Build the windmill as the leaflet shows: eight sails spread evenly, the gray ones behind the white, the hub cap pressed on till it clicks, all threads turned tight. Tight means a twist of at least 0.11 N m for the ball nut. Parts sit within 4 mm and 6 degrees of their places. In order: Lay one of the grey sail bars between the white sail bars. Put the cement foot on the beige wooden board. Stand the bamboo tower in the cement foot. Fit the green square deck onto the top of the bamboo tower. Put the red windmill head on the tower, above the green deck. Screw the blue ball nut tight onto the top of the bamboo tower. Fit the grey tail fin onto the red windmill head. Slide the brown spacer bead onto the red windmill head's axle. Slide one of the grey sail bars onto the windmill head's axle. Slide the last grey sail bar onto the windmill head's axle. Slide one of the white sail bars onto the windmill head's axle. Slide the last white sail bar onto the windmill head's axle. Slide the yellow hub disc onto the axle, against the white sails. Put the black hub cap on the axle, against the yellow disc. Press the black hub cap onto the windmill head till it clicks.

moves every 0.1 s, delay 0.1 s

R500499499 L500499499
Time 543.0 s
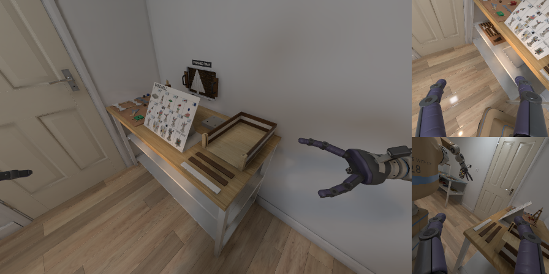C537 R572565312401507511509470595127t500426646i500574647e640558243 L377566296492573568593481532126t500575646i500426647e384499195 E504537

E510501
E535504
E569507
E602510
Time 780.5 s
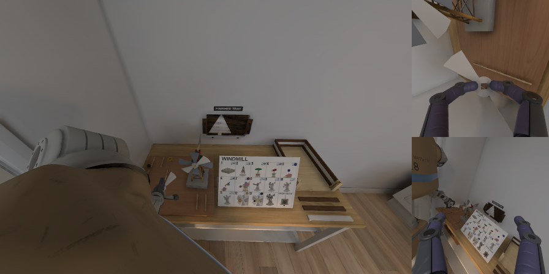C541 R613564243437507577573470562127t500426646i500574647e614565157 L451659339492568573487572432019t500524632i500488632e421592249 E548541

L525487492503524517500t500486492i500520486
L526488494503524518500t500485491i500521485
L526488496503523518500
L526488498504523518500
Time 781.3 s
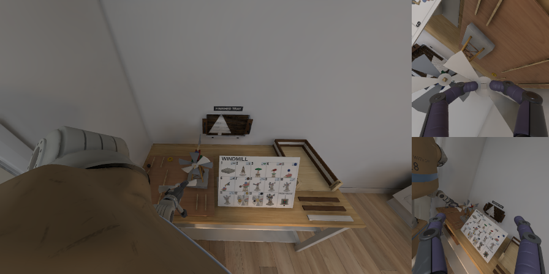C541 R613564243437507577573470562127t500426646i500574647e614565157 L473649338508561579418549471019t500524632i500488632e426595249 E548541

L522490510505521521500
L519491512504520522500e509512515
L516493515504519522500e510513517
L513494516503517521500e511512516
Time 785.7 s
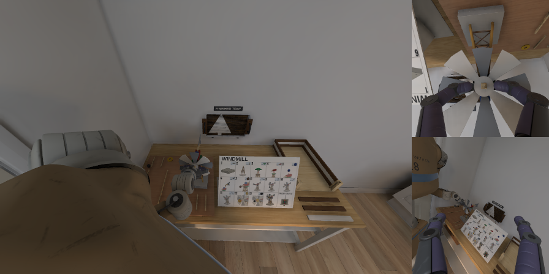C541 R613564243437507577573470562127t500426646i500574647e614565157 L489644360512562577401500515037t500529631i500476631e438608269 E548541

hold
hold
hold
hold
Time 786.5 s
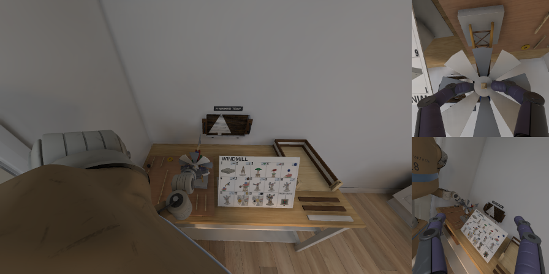C541 R613564243437507577573470562127t500426646i500574647e614565157 L489644360512562577401500515034t500526630i500475631e438608269 E548541

hold
L497497490t500507501i500491502
L495495479t500508502
L494494475501497496500
L494495477501494492500
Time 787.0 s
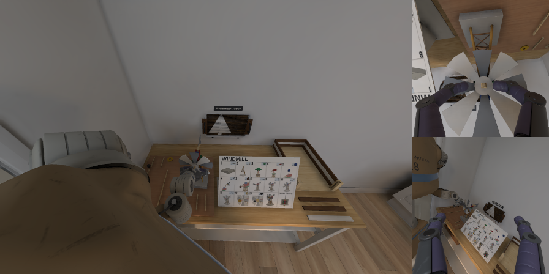C541 R613564243437507577573470562127t500426646i500574647e614565156 L488643355512562577401501515047t500532632i500468633e437606263 E548541

L491496481502489486500
L487496486502485480500
L481496490502483477500
L477495493502482476500
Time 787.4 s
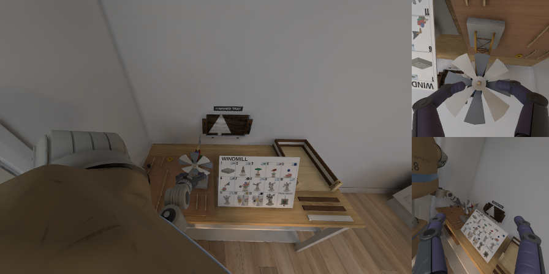C541 R613564243437507577573470562127t500426646i500574647e614565157 L484641348512558581403523498051t500534632i500467633e432601256 E548541

L472495497502482477500
L470495501502482477500
L467495505501482476500
L466495509501482476500
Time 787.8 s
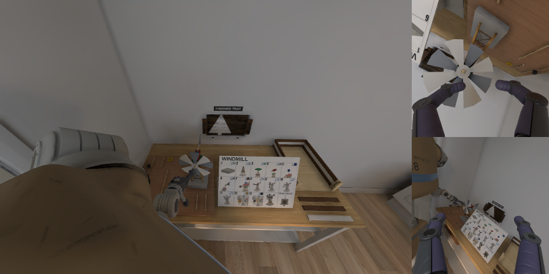C541 R613564243437507577573470562127t500426646i500574647e614565157 L473639347508552585419554475051t500534632i500466633e423596253 E548541

L465496513501482476500
L465497517500482476500
L466497521500482476500
L467497524500482476500
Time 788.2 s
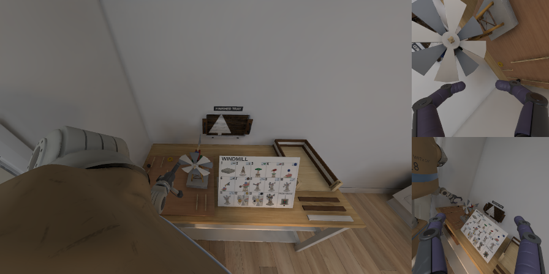C541 R613564243437507577573470562127t500426646i500574647e614565157 L458638353504550587451577458051t500534632i500466633e415592257 E548541

L469497527500482476500
L470498531500482476500
L473499534499482476500e487499528
L477500535499482476500e489500530
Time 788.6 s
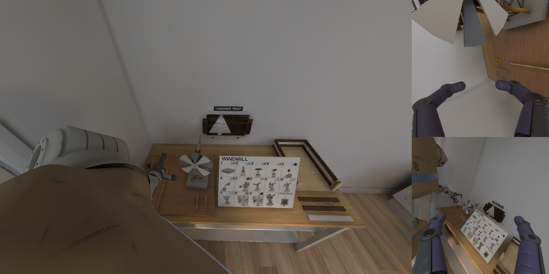C541 R614564243437507577573470562127t500426646i500574647e614565157 L446637365498549587491587451051t500534632i500466633e409591266 E548541

L480500538500482475500e492501530
L483501539500483474500e495502529
L487501540499484474500e498503529
L490501541498485474500
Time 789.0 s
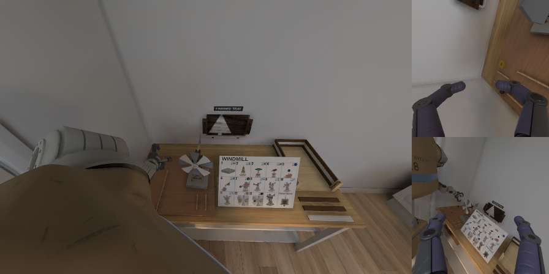C541 R614564243437507577573470562127t500426646i500574647e614565157 L439638381495551586534582454051t500534632i500466633e406592278 E548541

L493502541498485474500
L495502539498486474500
L497502538498487473500
L498502536497488472500
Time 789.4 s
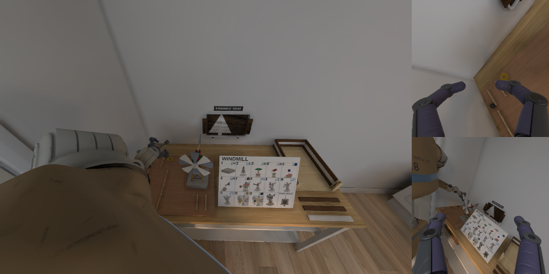C541 R613564243437507577573470562127t500426646i500574647e614565156 L436639398497555584570561463051t500534632i500466633e411595290 E548541

L498502533496488472500
L498501530495489472500
L497500524494491474500
L495499519494493476500
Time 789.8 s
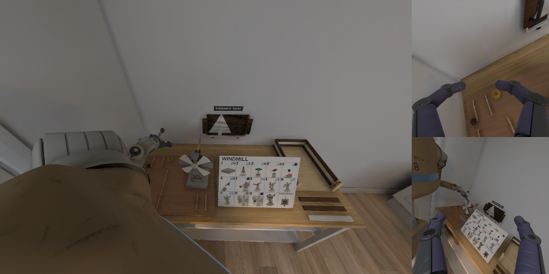C541 R613564243437507577573470562127t500426646i500574647e614565156 L436640412506559580593526474051t500534632i500466633e417597301 E548541

L495499512495495481500
L495499506497497486500
L497499502
L499498500499500498500
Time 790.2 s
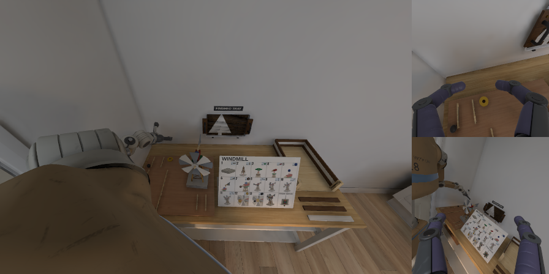C541 R613564243437507577573470562127t500426646i500574647e614565156 L434641416516561578598500480051t500534632i500466633e419596306 E548541

hold
L499499499500500500500
L499499499
hold
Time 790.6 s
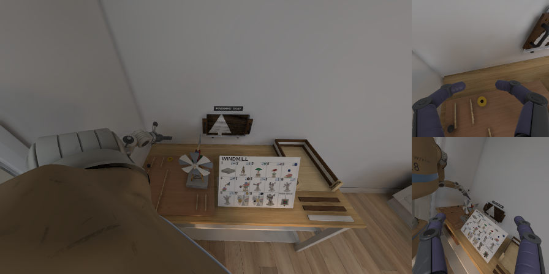C541 R613564243437507577573470562127t500426646i500574647e614565156 L435641416516561577598500479051t500534632i500466633e418596306 E548541

hold
hold
L500498499e498498501
hold
hold
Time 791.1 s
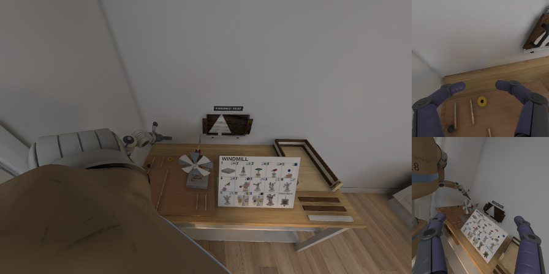C541 R613564243437507577573470562127t500426646i500574647e614565156 L435641416516561577598500479051t500534632i500466633e418596306 E548541

hold
R499500499 L499500499
R499504499e500505501 L499504499e506509500
R499510499e501511501 L500510499e510518500
R499516499e501518501 L500516499e510525500
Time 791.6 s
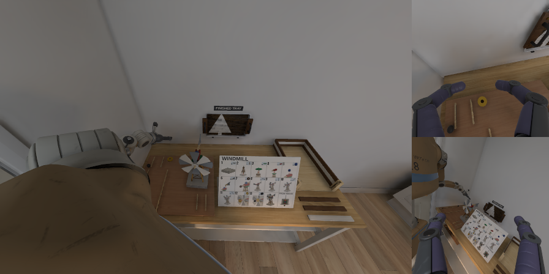C541 R613564243437507577573470562127t500426646i500574647e614565156 L435641416516561577598500479051t500534632i500466633e420597306 E548541

R499521499e500522501 L500521499e510528500
R499525498e500524501 L499525499e510528500
R499524498e500522501 L499524499e509526500
R499523499e500521501 L499523499e508525500
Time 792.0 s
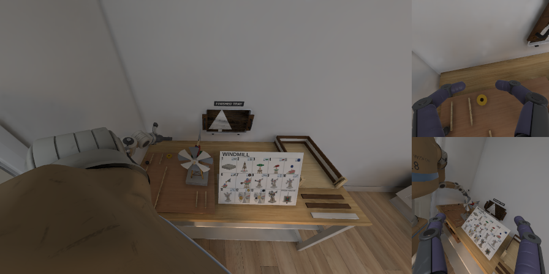C541 R613565243437507577573470562127t500426646i500574647e614565156 L435642416516561577598500479051t500534632i500466633e424599306 E548541

R499520499e501520501 L499520499e506524500
R499519499e501520501 L500519499e505523501
R499520499e501521501 L500519499e505523501
R499520499e501521501 L499519499e504523501
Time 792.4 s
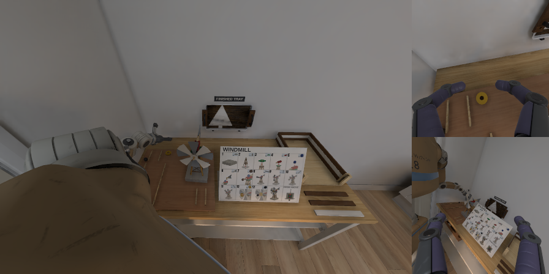C541 R613566243437507577573470562127t500426646i500574647e614565156 L435643416516561577598500479051t500534632i500466633e426600306 E548541

R499520499e501521501 L499519499e504523501
R499519499e501521501 L499520500e505523501
R499520499e500522501 L500521499e505523501
R499519499e501521501 L500519499e505523501
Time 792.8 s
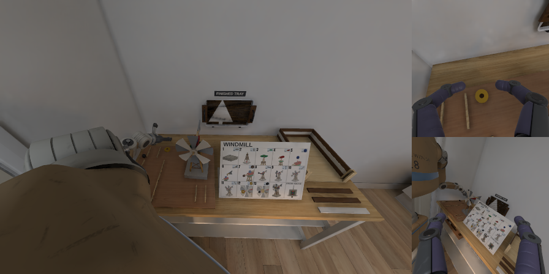C541 R613565243437507577573470562127t500426646i500574647e613564156 L434643416516561577598500479051t500534632i500466633e427600306 E548541

R498520499e501522501 L499520499e505524501
R499520499e501522500 L499520500e505524501
R499521499e501522501 L500521499e505524501
R499520499e501521501 L500519499e506523501
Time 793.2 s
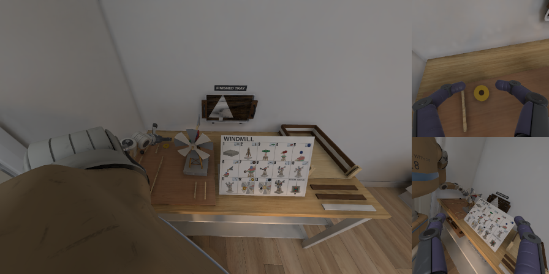C541 R613565243437507577573470562127t500426646i500574647e613565156 L434642416516561577598500479051t500534632i500466633e429602306 E548541

R499517499e501521501 L499516499e506523501
R499510499e501517501 L499510500e506520502
Re501510501 Le506513502
hold
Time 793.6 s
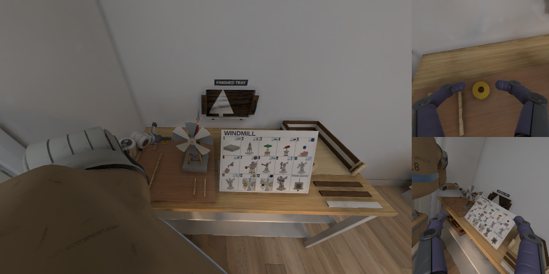C541 R612563242437507577573470562127t500426646i500574647e613565155 L434640415516561577598500479051t500534632i500466633e431603306 E548541

hold
hold
L500500499
R499500499
L500505501
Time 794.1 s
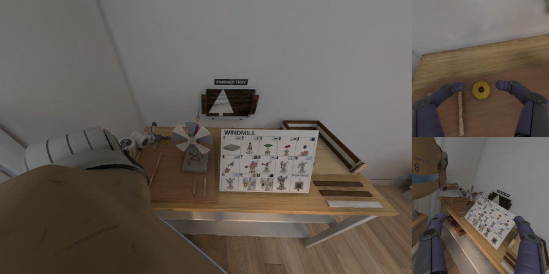C541 R612563242437507577573470562127t500426646i500574647e613565155 L434641415516561577598500479051t500534632i500466633e431603306 E548541

L500512503
L501518504
L501520504
L500518502
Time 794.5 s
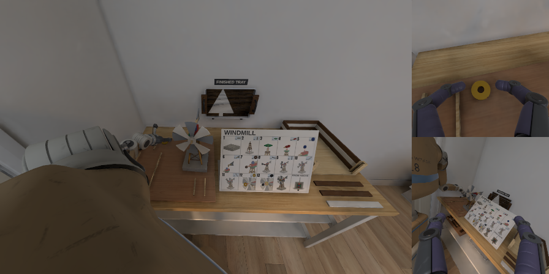C541 R612563242437507577573470562127t500426646i500574647e613565155 L434646417517561577598500479051t500534632i500466633e432602308 E548541

L500515501
L500509499500499500500
hold
hold
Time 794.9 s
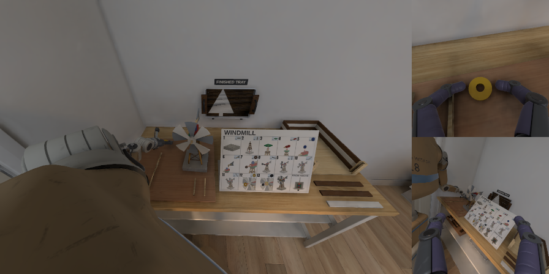C541 R612563242437507577573470562127t500426646i500574647e613565155 L434651418516561577598500480051t500534632i500467633e433602308 E548541

hold
Lt500497498i500503498
L499500499t500495498i500505498
hold
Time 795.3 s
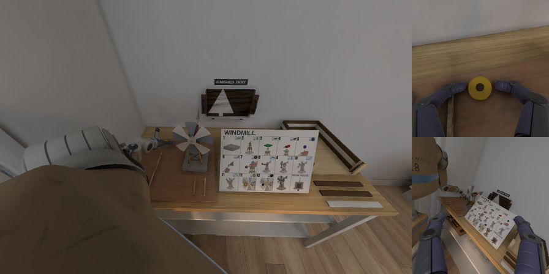C541 R612564242437507577573470562127t500426646i500574647e613565155 L434652418516561577598500480046t500531631i500469631e433603308 E548541

Li500504499
Li500505500
Lt500492500i500505500
Lt500494500i500505500
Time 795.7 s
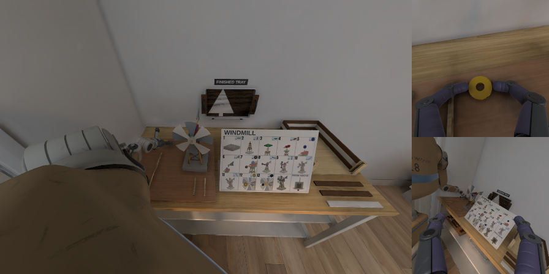C541 R612564242437507577573470562127t500426646i500574647e613565155 L434652418516561577598500480037t500528630i500473631e433603308 E548541

Li500505500
Lt500501499i500503499
Lt500497497i500510496
Lt500493496i500515493
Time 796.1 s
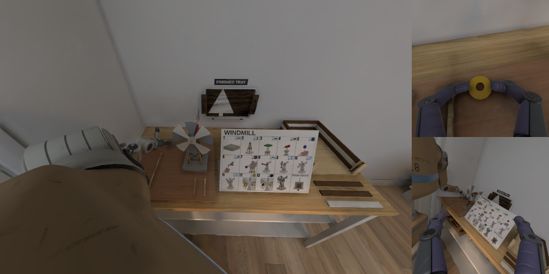C541 R612564242437507577573470562127t500426646i500574647e613565155 L434652418516561577598500480034t500526630i500475631e433603308 E548541

Lt500491496i500516493
Lt500489495i500517492
hold
hold
L500489500
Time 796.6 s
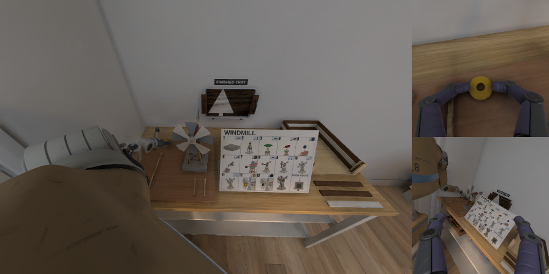C541 R612564242437507577573470562127t500426646i500574647e613565155 L434652418516561577598500480034t500526630i500475631e433603308 E548541

L500478500
L499470500502500501500t500491496i500514494
L499471498503500503500t500494497i500510496
L502476492509500508500t500495498i500508497
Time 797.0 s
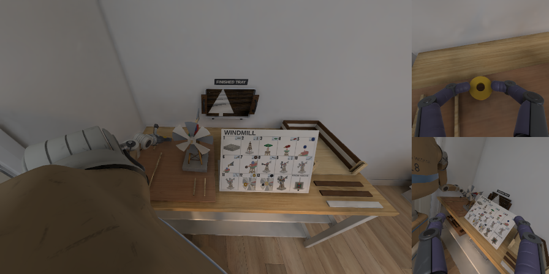C541 R612563242437507577573470562127t500426646i500574647e613565155 L434642417514560578598502480034t500526630i500475631e433603306 E548541

L504482484515501513500
L508486471519505516500i500509497
L511486460521509517500t500493497i500511496
L513486452521512516500t500492497i500512495
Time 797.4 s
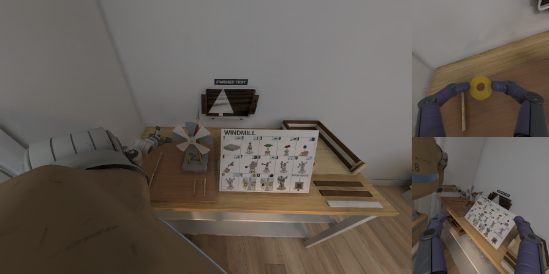C541 R612564242437507577573470562127t500426646i500574647e613565155 L437635407509542590593528477034t500526630i500475631e434608287 E548541

L516486447521515515500t500491496i500514494
L519485443521517514500t500490496i500515493
L521484443520519513500t500489495i500517492
L524483443520520512500
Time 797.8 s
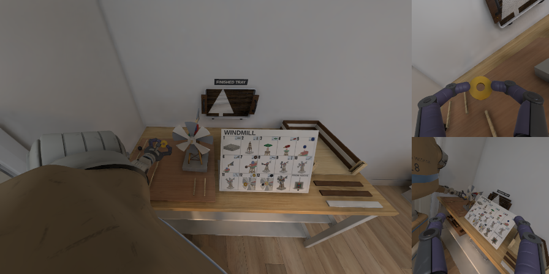C541 R612564242437507577573470562127t500426646i500574647e613565156 L445628385524520595579553469034t500526630i500475631e432605264 E548541

L526481443520521510500
L528478445520521509500
L530476448520521508500
L532473450520521507500
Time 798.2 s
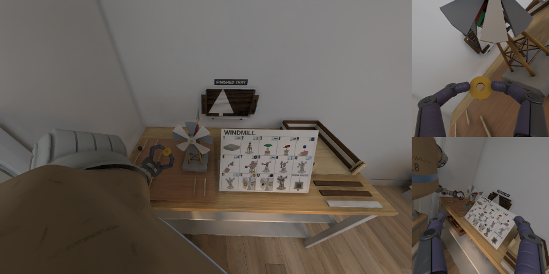C541 R613564242437507577573470562127t500426646i500574647e613565156 L458619363549500587560572466034t500526630i500475631e427596249 E548541

L534471454520520505500
L537467459522520503500
L539465467522517502500
L539466480522512500500
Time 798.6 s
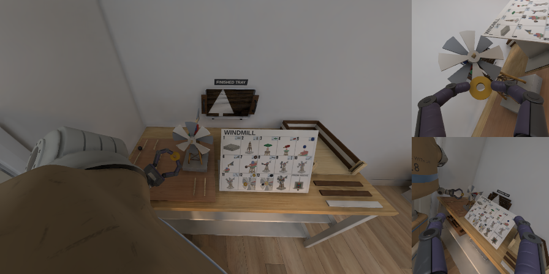C541 R613564243437507577573470562127t500426646i500574647e613565156 L474605346570481569548584475034t500526630i500475631e422591246 E548541

L535469495521506498500
L524480509515501498500
L511491517507498498500t500493497i500512495
L503497520t500495498i500508497
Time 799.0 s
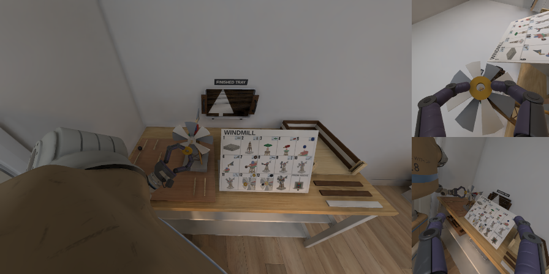C541 R613564242437507577573470562127t500426646i500574647e613565156 L485596347571465561549587492034t500526630i500475631e425596251 E548541

L501499518
L500500511500500500500
hold
hold
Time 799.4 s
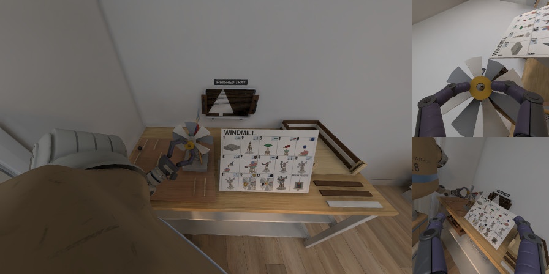C541 R612564242437507577573470562127t500426646i500574647e613565156 L485596352571464561549587493034t500526630i500475631e425599256 E548541

hold
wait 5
L498500501
hold
hold
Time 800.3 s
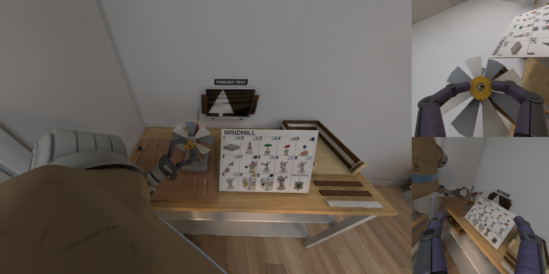C541 R612564242437507577573470562127t500426646i500574647e613565156 L485597352571465561549587493034t500526630i500475631e425599256 E548541

hold
L501499502501501500500
L503499505502502500500
L503499508502503500500
L502498510
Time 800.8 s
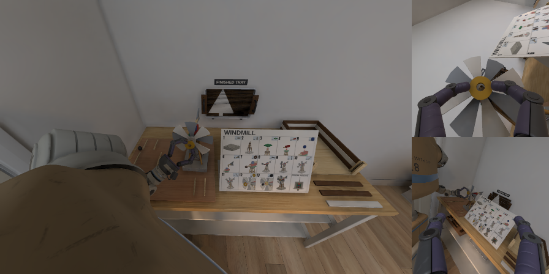C541 R613564242437507577573470562127t500426646i500574647e613565156 L486597354572464559549587493034t500526630i500475631e425600259 E548541

L501499511
L500498511
L500499508
L500499504
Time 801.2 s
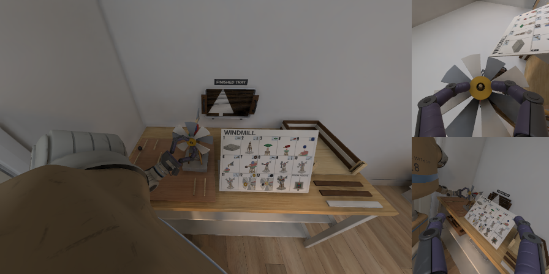C541 R612564242437507577573470562127t500426646i500574647e613565156 L487596358573463558549587493034t500526630i500475631e425601263 E548541

L499499502
L497499502
L498499502
L499500502
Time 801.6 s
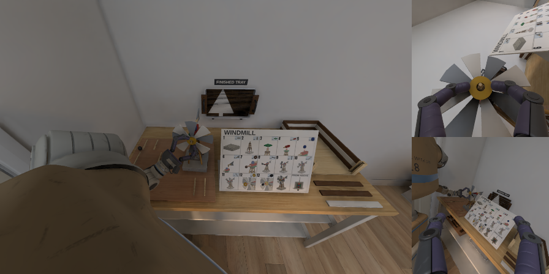C541 R612564242437507577573470562127t500426646i500574647e613565156 L487596359573463558549587493034t500526630i500475631e425602264 E548541

L500500501
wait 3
Li500509496
hold
hold
Lt500498499i500504498
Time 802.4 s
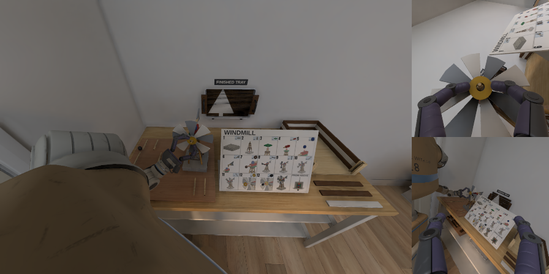C541 R613564242437507577573470562127t500426646i500574647e613565156 L487597359573464558549587493034t500526630i500475631e425602264 E548541

Lt500499500i500501500
Lt500502500i500498500
Lt500505501i500496500
Lt500508501i500492501
hold
Lt500504500
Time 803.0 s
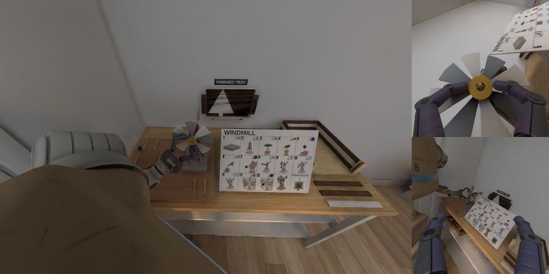C541 R612564242437507577573470562127t500426646i500574647e613565156 L487597359573464558549587493047t500532631i500469632e425602264 E548541

Lt500502500i500499500
hold
hold
L496500492t500499500
L493501483
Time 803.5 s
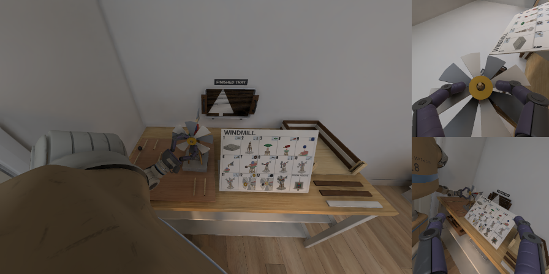C541 R612564242437507577573470562127t500426646i500574647e613565156 L487597358573464558549587493050t500534631i500467632e425601263 E548541

L490502475
L489503471
L490502474
L492502480
